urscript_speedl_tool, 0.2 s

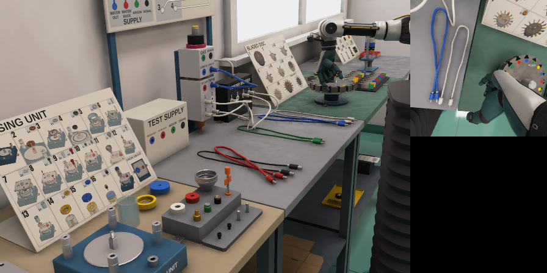R 508 417 1740, 37 72 -59, -39 70 60, 50, tips 15 3 124, 15 92 125, 6 44 74, -10 40 66, -21 39 60. Base. Camera 548, -1 34 94, 100 4 0

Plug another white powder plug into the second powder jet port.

speedl(in_tool([0.017, -0.022, 0.024, 0.13, -0.25, -0.67]), a=5)
rq_move(121)
set_thumb([0.000, 0.000, 0.000])
set_index([0.000, 0.000, 0.000])
set_middle([0.000, 0.000, 0.000])
set_ring([0.000, 0.000, 0.000])
set_little([0.000, 0.000, 0.000])
set_base([0.000, 0.000, 0.00])
